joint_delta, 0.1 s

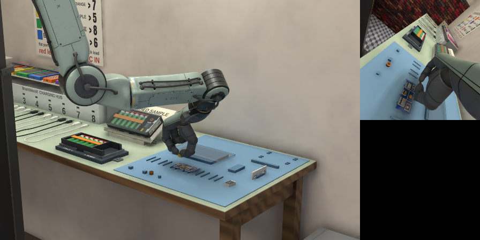R joints -36 8 82 39 -99 -112, 322 332 33, 3 13 -99, -86 51 4, 1, tips 22 42 129, 24 70 131, 8 54 76, -14 52 68. Torso joints 800. Camera 739 -1201 596, -25 93 -28, 96 26 0

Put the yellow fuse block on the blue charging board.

R501502497500498500499t501509496i502490495m500500500r500499500
